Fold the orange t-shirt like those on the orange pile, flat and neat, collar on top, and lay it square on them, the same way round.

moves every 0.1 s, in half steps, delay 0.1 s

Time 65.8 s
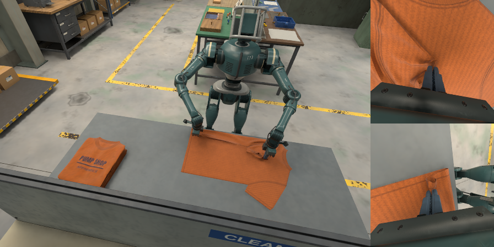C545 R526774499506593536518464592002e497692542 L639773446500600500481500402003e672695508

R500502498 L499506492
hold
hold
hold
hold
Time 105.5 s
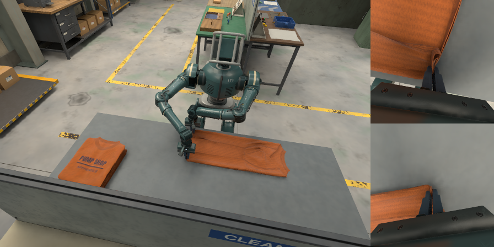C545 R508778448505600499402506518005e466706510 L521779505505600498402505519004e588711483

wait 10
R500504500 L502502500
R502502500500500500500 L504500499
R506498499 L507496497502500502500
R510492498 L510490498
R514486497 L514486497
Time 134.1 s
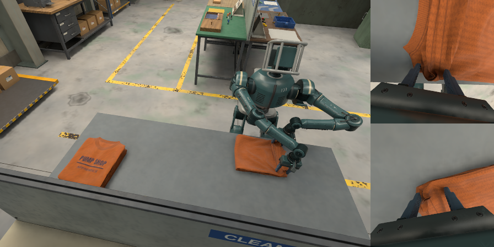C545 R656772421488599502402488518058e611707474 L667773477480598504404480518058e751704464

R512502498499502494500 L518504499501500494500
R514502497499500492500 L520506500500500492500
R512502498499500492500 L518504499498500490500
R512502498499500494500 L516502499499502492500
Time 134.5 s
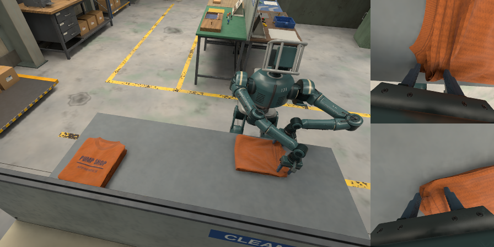C545 R658773420493600501402493519058e611707474 L671774477486599503403486518058e751704464

R512502498499500494500 L518502499499500492500
R512500498499500492500 L518502499498500490500
R512500498499500492500 L516500497498500490500
R512500498499500492500 L514498497499500492500
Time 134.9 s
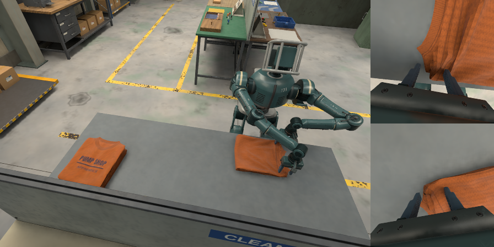C545 R661773420498600500402498519058e611708474 L675774477493600502402492519058e751703464

R512498498499500492500 L516498497499500492500
R510498498499500492500 L514498497498500490500
R506498499499500494500 L510498498498500490500e488486490
R502496500499500496500 L504496499499500492500e484488489
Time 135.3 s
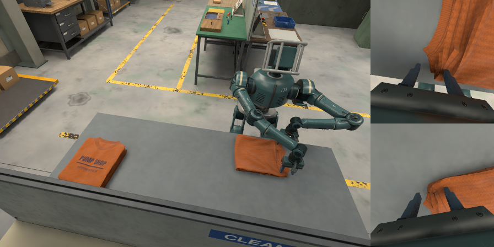C545 R663773419504600499402504519058e609708473 L678773476499600501402499519058e750701463

R500492500 L500492500
R500490500 L498488500499500496500
R500486500 L496484499499500494500
R496484501 L491482498
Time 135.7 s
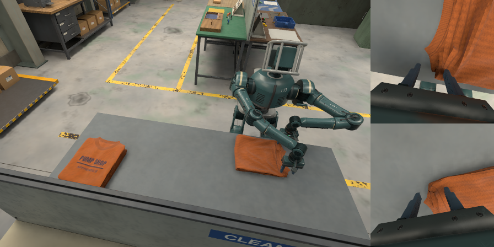C545 R663770419505600499402505519058e608707473 L678771476503600500402503519058e747700461

R494482501 L491482498499500496500
L496488499
R498498500 L498496500
hold
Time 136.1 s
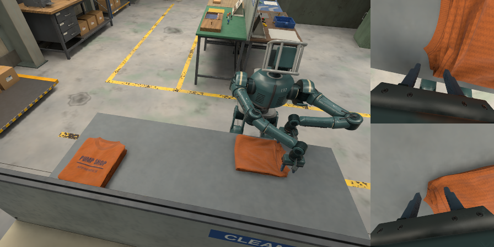C545 R662768419505600499402505519058e607705472 L676768476505600500402505519058e745698460

hold
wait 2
L500500500500486500504
L500498500498472500500
L500498500498466502500
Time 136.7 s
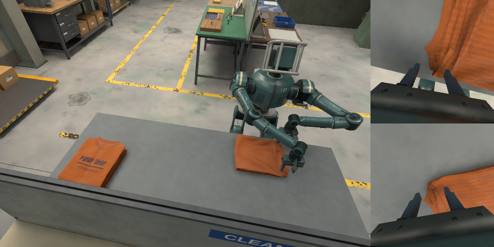C545 R662768419505600499402505519058e607706472 L676768476505600499400505508062e745699460

R500500500502500502500 L498498500498466502500
L498498500498466500500
L500498502498466500500
R498500500 L500500502498466502500
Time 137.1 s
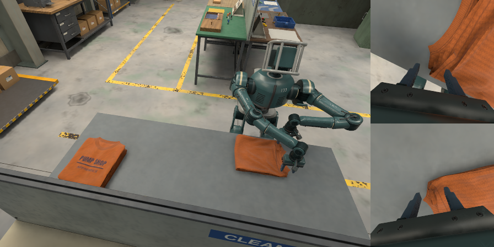C545 R662768419504600500402504519058e608706473 L676768476504600499402503482062e746699461

L500500500498466502500
R500500500500500502500 L498498500498468500500
L498498500498468500500
R500500500 L500498500498466500500
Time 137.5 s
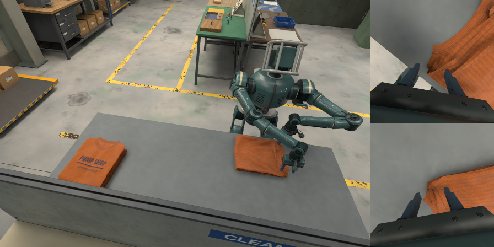C545 R662768420503600500402503519058e608706473 L676768476503600499410502457062e747701461

L500500500498466500500e502498500
R500500500500500502500 L498500500498466502500
L498500500498468502500
R500502502 L500500500500468500500
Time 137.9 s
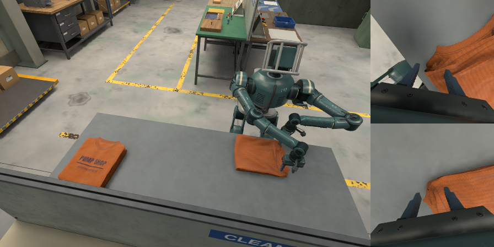C545 R662768420502600500402502519058e609705473 L676767476502600498424500435062e747701461

L500500500500466500500
L498500500498464502500
R500500500500500502500 L500500500498464502500
L500500500500464502500
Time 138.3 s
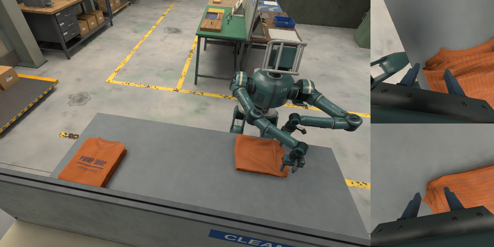C545 R662768420502600500402502519058e609706473 L676767476501600498445499417062e747702461

L498500500500464502500
R498500500 L498500500500464502500
R498502500500500502500 L500500500500464502500e498498502
L500500500500464502500
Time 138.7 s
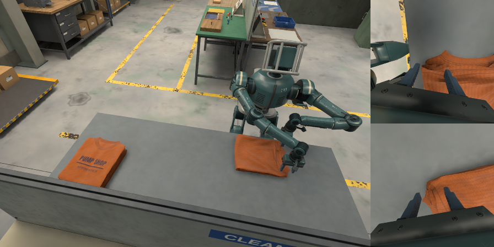C545 R662768420501600500402501519058e610705473 L675767476500600498470498405062e748703462

L498500500498464502500
L498502502498464500500
R498500500500500502500 L500502500500466500500
L500500500500464502500
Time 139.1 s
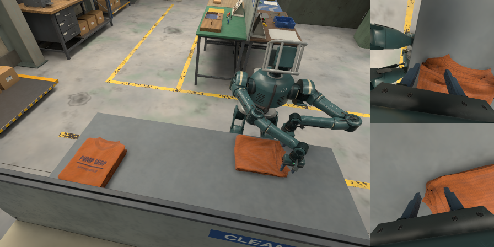C545 R661769420500600501402500519058e610705473 L675768477499600498497498400062e748704462

R500502500 L500500500500464502500
L498500500500464502500
R500502500500500502500 L498500500500464502500
L500502500500464502500
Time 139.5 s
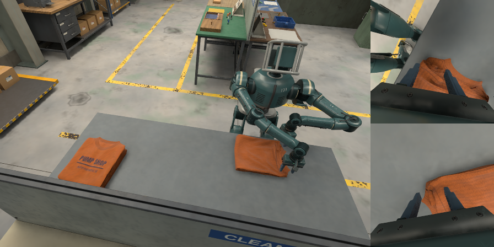C545 R661769420499600501402499519058e611706473 L675768477498600498526498403062e749705463

L500502500500464502500
L500502500500464502500e500500502
R500500500500500502500 L500500500500464500500
R500502500 L498500500500466502500
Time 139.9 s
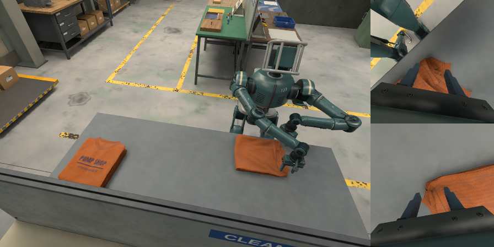C545 R661769420498600501402498519058e612705473 L675768477498600497552499414062e749706463

L498502500502466502500
L500504498502464502500
R498500500500500502500 L500504500502464502500
L498504500502466502500
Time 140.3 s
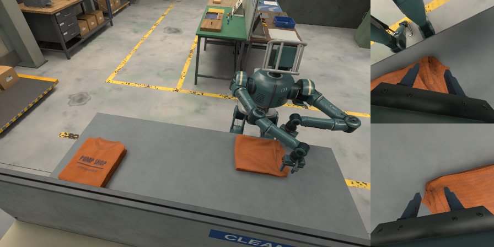C545 R661769420497600501402497519058e612706474 L675769477496600498573501432062e750708464

L498502500500466502500
R500502500500500502500 L498502500500466502500
R500502500 L500504500502466502500
L500504498502466502500
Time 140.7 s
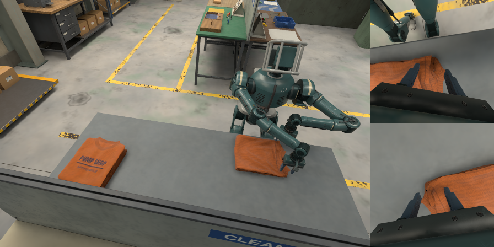C545 R661770420496600501402496519058e613706474 L674769477495600498588503453062e751710464

L498504498500464502500e500500500
R498500500500500502500 L498504500500464502500
L500504502502468502500
L500504500502480502500
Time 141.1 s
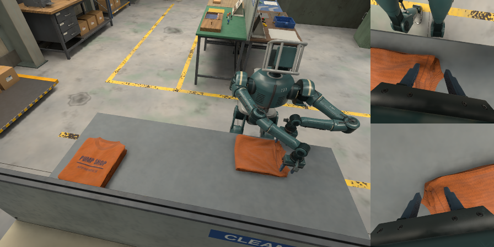C545 R661770420495600502402495519058e614706474 L674770477494600498598505479062e751710465

R502502500 L500502500500494500500
hold
R500500502
hold
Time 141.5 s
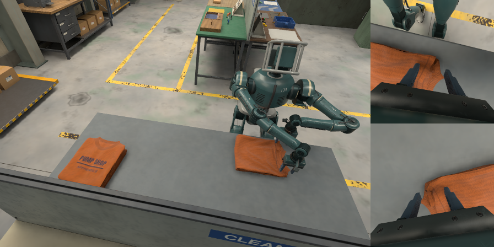C545 R661770420495600502402495519058e614706474 L674770477494600498598505481062e751711465

hold
R500508500 L498508500
R500518500498500500500 L496516501
R500520500 L496518501
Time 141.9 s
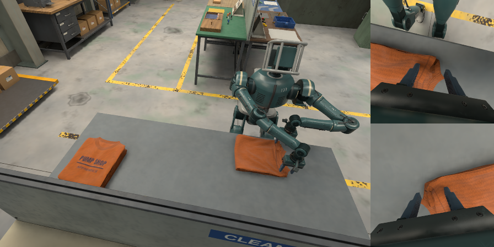C545 R661772420495600501402495519058e614707474 L674772477494600497598505481062e750712465

R500516498 L498516500
R502514500500498500500 L498514500
R500514500 L498512500
R498512500 L500512498
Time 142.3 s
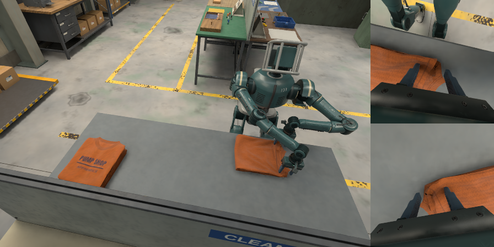C545 R661775420495600501402495518058e615709475 L673775477494600498598505481062e750714465

R500508500 L500510500
R500504500 L500506500
R500502500 L500502500
hold
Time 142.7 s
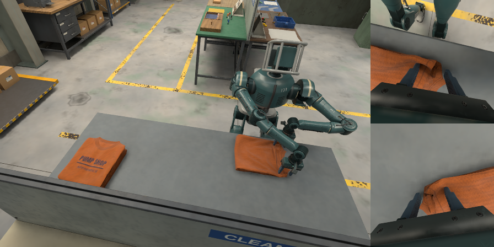C545 R661776420495600501402495518058e615709475 L673777477494600498598505481062e750714465

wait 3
R500504500 L500502500
R500506500 L500504500
R500506500 L500506500
R500506500
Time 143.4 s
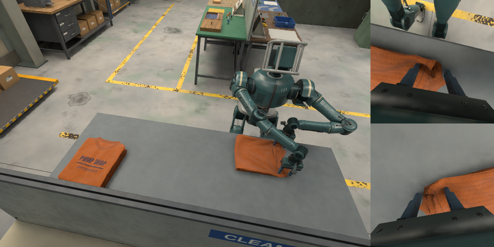C545 R661777420495600501402495518058e615710475 L673777477494600498598505481062e750715465

hold
R500506500 L500504500
hold
L500504500
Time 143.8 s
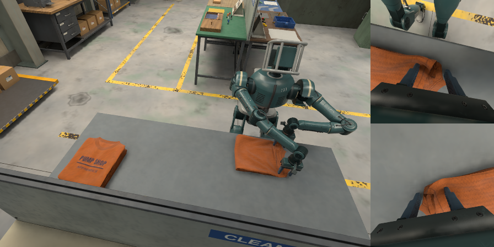C545 R661777420494600501402494518058e615710475 L673778477494600497598505481062e750715465

R500506500
L500506500
hold
hold
hold
R500506500
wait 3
R500506500500500500460 L502504500500500500460
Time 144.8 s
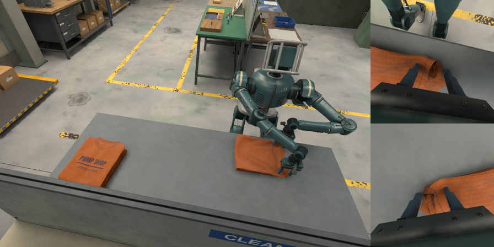C545 R661777420494600501402494518058e616710475 L673778477494600497598506481062e750715465

R500506500500500500460 L502504500500500500460
R500506500500500498460 L502504500502500498460
L502504500502500498490
L502504500500500498490
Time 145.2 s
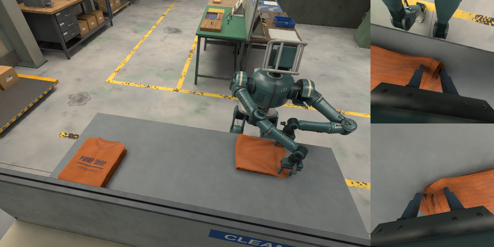C545 R661777420494600500402494518057e615710475 L673778477493600498598506481036e750715465

L502506500500500498490
R502506500502500498460 L500506500500500498490
R502506500502500498490 L504506499500500498490
R504508499500500498490 L504506499500500498490
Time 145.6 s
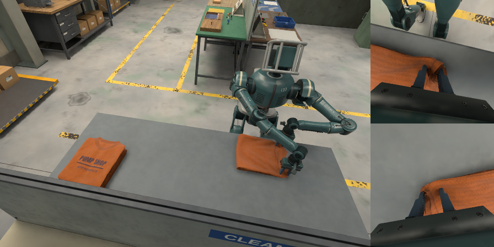C545 R661777420494600501402494518033e615710475 L673778477493600497598506481028e750715465

R502508500500500498490 L502506500500500498490
R502508500500500498490 L502506500502500498490
R504508499502500498490 L502506500502500500491
R504508501502500498490 L502506498500500500491
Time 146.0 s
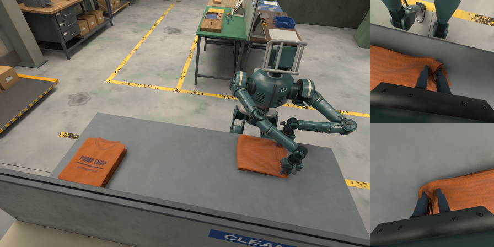C545 R661777420494600501402494519015e615710475 L673778477493600498598506481011e750715465

R504508501500500498492 L502508498500500498494
R502508500500500500493 L502508500500500498495
R500508498 L502506500500500500494
hold
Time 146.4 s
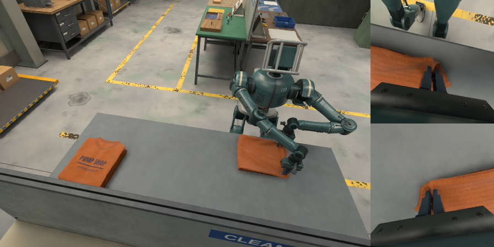C545 R661777420494600501402494519007e616710475 L673778477493600497598506481006e750715465

hold
L502506500502500498500
L502506500502500498490
hold
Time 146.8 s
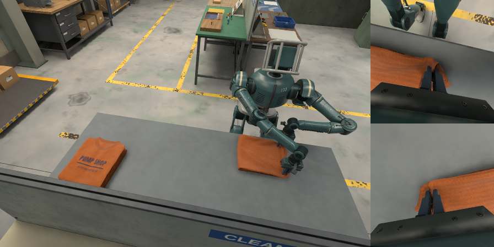C545 R661777420494600501402494519007e616710475 L673778477494600497598505481005e750715465

hold
hold
R500506498
hold
R500508500
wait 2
R500508498
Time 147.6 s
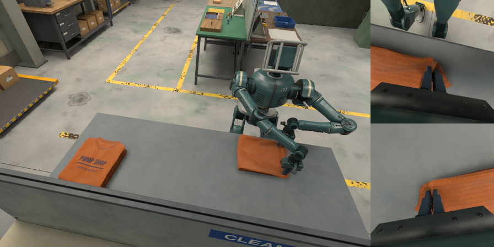C545 R661777420494600501402494519007e616710475 L673778477494600497598505481005e750715465

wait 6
L500508500
hold
R500506498 L502506500
hold
R500508500
hold
hold
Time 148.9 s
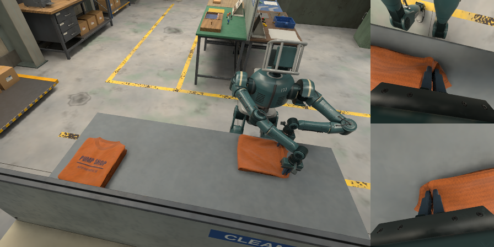C545 R661777420494600501402494519007e616710475 L673778477494600497598505481005e750715465

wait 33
R498500498500500498500 L498498500
R496490499 L496490501500500498500
R494484499499500496500 L494484501500500498500
R494480501 L494480501500500498500
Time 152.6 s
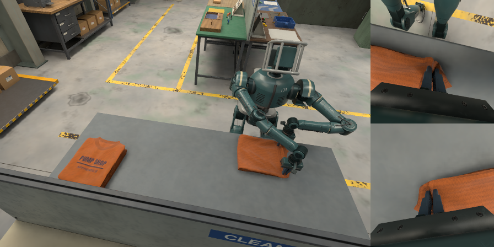C545 R660776420495600500402495519006e612708474 L673776477495600497598504481005e749714464

R494480501502500498500 L494480501
R496482501502500498500 L496480501500500498500
R494482501 L494480501
R494480501500500498500 L494482501500500498500
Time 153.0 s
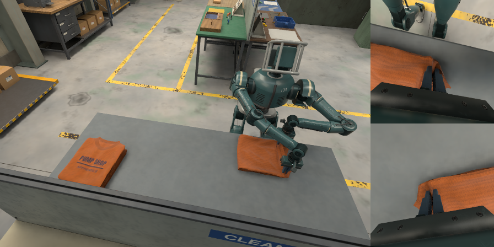C545 R659771420497600501402497518006e608706473 L672771477496600497598503481005e746712462

R496480501 L494482501
R496482501500500498500 L494482501500500498500
R498490500 L498488500
hold
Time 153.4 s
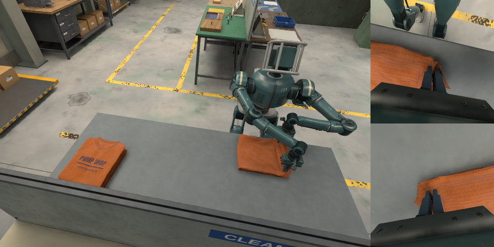C545 R658767421499600500402499518006e606704472 L670767477498600497598502481005e744711461

R500500500
hold
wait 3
R496500501 L496502501 B500501500
R492500501 L491500504 B500504500
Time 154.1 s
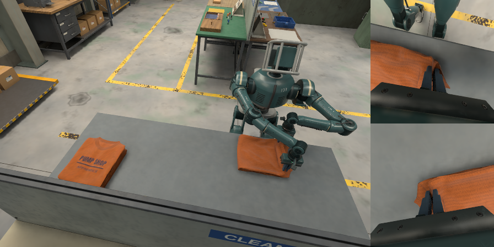C545 R658767421499600500402499518006e605704472 L670767477498600497598502481005e744711460

R488502502 L487500505 B501506500
R485502505 L484500503 B501509500
R479500506 L481500506 B501511500
R475500507 L477500508 B501512500
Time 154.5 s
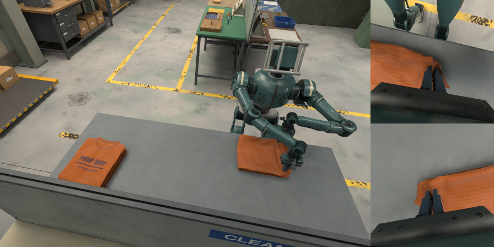C545 R658767420499600500402499518006e604704470 L670767477498600497598502481005e743712457

R475500509 L475500507 B501513500
R473500507502500500500 L473500507 B501514500
R473500507 L473500509 B501515500
R473500507 L471500508 B501515500
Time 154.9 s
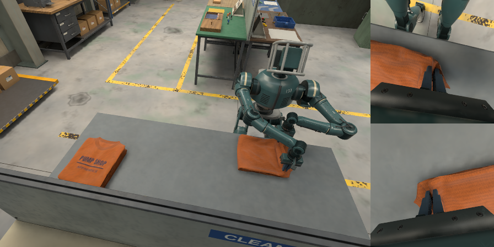C545 R658767421499600500402499518006e603703469 L670767477498600497598502481005e742713453

R473502507 L473500507e465496488 B501514500
R475502509 L475500507 B502513500
R477500506 L477500506 B501511500
R480500504 L481500506 B501510500
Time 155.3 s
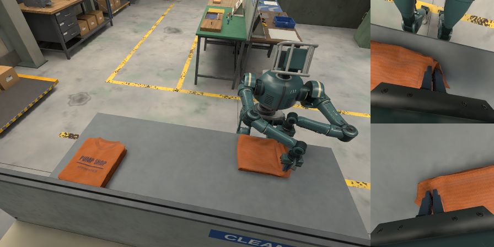C545 R658767421499600500402499518006e602703467 L670767477498600497598502481005e740713449

R485500505 L485500505 B501508500
R489500504 L491500504 B501506500
L494500501
hold
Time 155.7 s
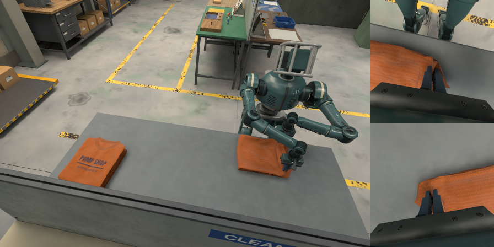C545 R658767420499600501402499518006e602703467 L671767477498600497598502481005e740714448

hold
hold
R500500500
hold
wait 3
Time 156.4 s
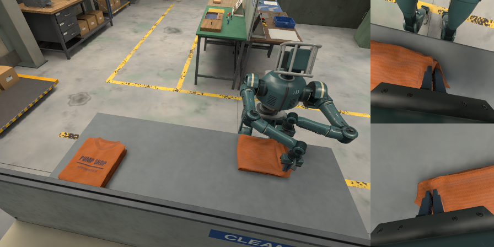C545 R658767420499600501402499518006e601703467 L670767477498600497598502481005e739714448

R498508500501500504500 L498508500501500504500
R494514501501500506500 L494516501501500506500
R494518503501500508500 L494518503501500508500
R494518503501500508500 L494518501501500508500
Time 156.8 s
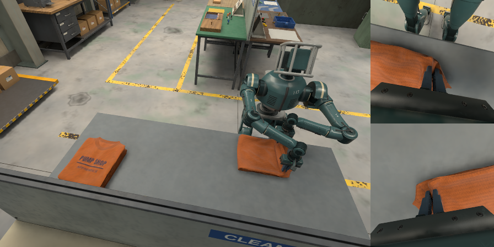C545 R657770421495600501402494518006e603704467 L669770477494600497598506481005e741716448

R496518501501500508500 L496518503501500508500
R494516501500500508500 L494516503501500508500
R496510501 L496510501
hold
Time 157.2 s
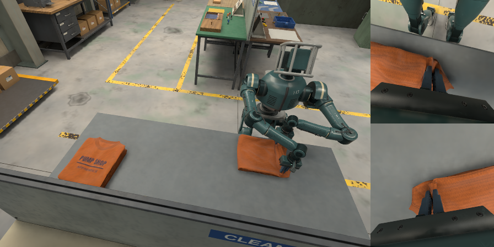C545 R656773421490599502402489518006e605705467 L668773478489599498598510481005e743718450

R500500500
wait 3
R500500500500502500540 L500500500500500500540
R500500500502502500540 L498500500500500500540
R500500500502500500540 L498500500500500500540
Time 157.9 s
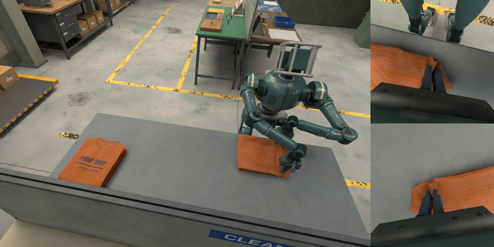C545 R656773421490599502402490519014e605705466 L668773478489599498598510481014e743718450

R500500500500500500535 L500500500500500500535
hold
R500500500
R506500497 L506500499
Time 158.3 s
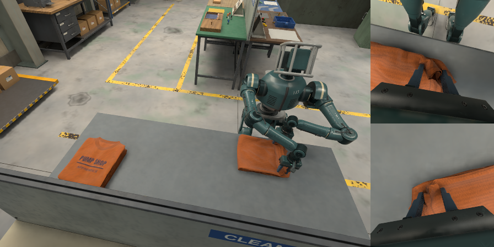C545 R656773421490599502402490519050e605705467 L668773478489599498598510481050e743718450

R513500495 L514498499502500500500
R519500492 L520500500
R520500490 L522500500502500500500
R519500490 L522500500504500501500
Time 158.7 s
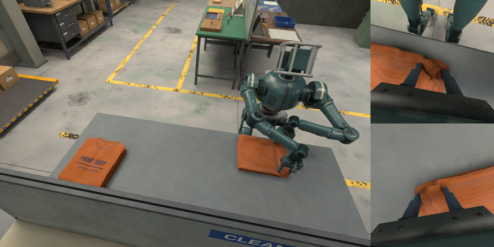C545 R659773420490599502402490519054e610705466 L672773478489599499598510481054e748718451

R517498491500500502500 L518498501
R512498490 L515498501502500502500
R509498492500500502500 L511496502
R503494495 L506494501
